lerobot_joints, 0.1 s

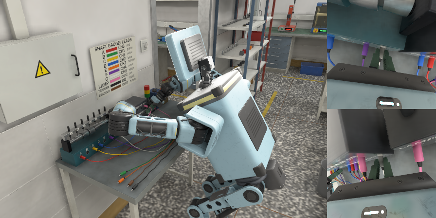R joints 131 47 -110 106 -108 37 -101, 614 -150 49, 51 42 -75, -1 -87 -50, 13. L joints 136 38 -112 104 -113 62 -107, 620 182 49, 50 -1 -86, -2 -100 0, 12. Torso joints 323. Base. Camera -298 1139 829, 47 -77 -44, -86 -51 -3
{"right_j1.pos": 131.0, "right_j2.pos": 46.8, "right_j3.pos": -109.6, "right_j4.pos": 106.2, "right_j5.pos": -108.2, "right_j6.pos": 37.3, "right_j7.pos": -101.1, "right_grip.pos": 11, "left_j1.pos": 136.2, "left_j2.pos": 37.7, "left_j3.pos": -112.4, "left_j4.pos": 103.6, "left_j5.pos": -112.7, "left_j6.pos": 62.3, "left_j7.pos": -106.7, "left_grip.pos": 11, "t1.pos": 323.0, "forward.pos": 0.0, "left.pos": 0.0, "turn_left.pos": 0.0}

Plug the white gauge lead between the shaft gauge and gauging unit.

{"right_j1.pos": 131.0, "right_j2.pos": 46.9, "right_j3.pos": -109.6, "right_j4.pos": 106.4, "right_j5.pos": -108.3, "right_j6.pos": 37.3, "right_j7.pos": -100.9, "right_grip.pos": 25, "left_j1.pos": 136.1, "left_j2.pos": 37.6, "left_j3.pos": -112.4, "left_j4.pos": 103.4, "left_j5.pos": -112.6, "left_j6.pos": 62.3, "left_j7.pos": -106.8, "left_grip.pos": 25, "t1.pos": 323.0, "forward.pos": 0.0, "left.pos": 0.0, "turn_left.pos": 0.0}
